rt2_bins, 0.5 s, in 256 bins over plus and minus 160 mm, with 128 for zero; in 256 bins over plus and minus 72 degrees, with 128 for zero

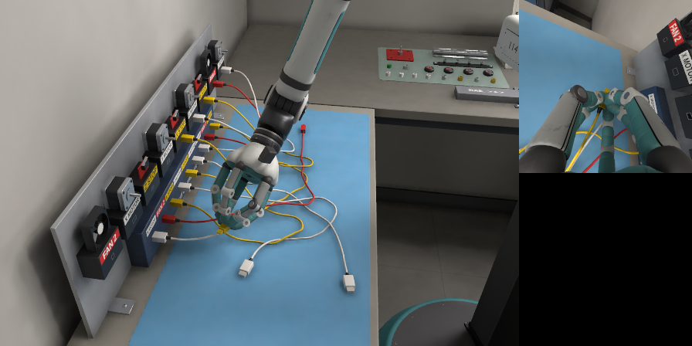R 695 38 97, 53 62 -58, 59 -76 -27, 7, tips 0 -10 144, 7 -2 143, 5 8 143, -4 14 145, -12 -9 145. Camera 723 708 688, -10 -80 -59, -99 14 -1

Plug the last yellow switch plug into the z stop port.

0 145 117 148 124 125 77 240 128 133 124 123 130 122 124 123 122 132 123 121 133 130 122
